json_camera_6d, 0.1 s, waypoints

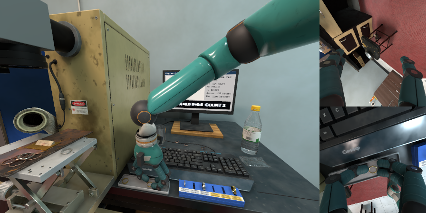R -28 244 391, 6 96 26, 90 6 -43, 16, tips 0 -17 129, 12 16 131, -12 16 130. L -252 511 -192, -42 41 81, -24 81 -54, 126, tips 0 75 145, 12 -74 147, -12 -74 147. Base. Head -36 12. Camera 1073, 0 -98 -21
{"right": {"position": [-0.028, 0.244, 0.391], "rotation": [0.435, -0.262, 0.862, 0.899, 0.061, -0.435], "gripper": 0.016, "thumb": [0.000, -0.017, 0.129], "index": [0.012, 0.016, 0.131], "middle": [-0.012, 0.016, 0.130]}, "left": {"position": [-0.252, 0.511, -0.192], "rotation": [0.874, 0.423, 0.239, -0.244, 0.808, -0.535], "gripper": 0.126, "thumb": [0.000, 0.075, 0.145], "index": [0.012, -0.074, 0.147], "middle": [-0.012, -0.074, 0.147]}, "base": [0.000, 0.000, 0.000], "head": [-0.629, 0.208]}

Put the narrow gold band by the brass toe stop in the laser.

{"right": {"position": [-0.028, 0.244, 0.391], "rotation": [0.440, -0.262, 0.859, 0.896, 0.060, -0.440], "gripper": 0.008, "thumb": [0.000, -0.012, 0.127], "index": [0.012, 0.014, 0.130], "middle": [-0.012, 0.014, 0.129]}, "left": {"position": [-0.253, 0.511, -0.191], "rotation": [0.874, 0.424, 0.236, -0.247, 0.808, -0.535], "gripper": 0.126, "thumb": [0.000, 0.075, 0.145], "index": [0.012, -0.074, 0.147], "middle": [-0.012, -0.074, 0.147]}, "base": [0.000, 0.000, 0.000], "head": [-0.623, 0.212]}
